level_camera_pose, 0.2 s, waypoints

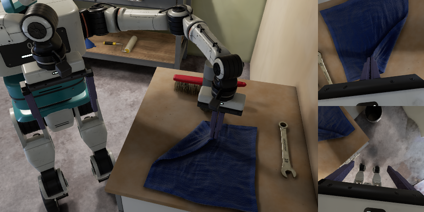R -237 517 522, 0 100 0, -89 0 -46, 128. L 182 678 600, 0 100 0, -95 0 32, 3. Camera 1620, 0 68 73, 100 0 0
R441629380500600500411500454128 L545669400500600500405500532003

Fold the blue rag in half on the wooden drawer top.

L555667395503600498401503512000
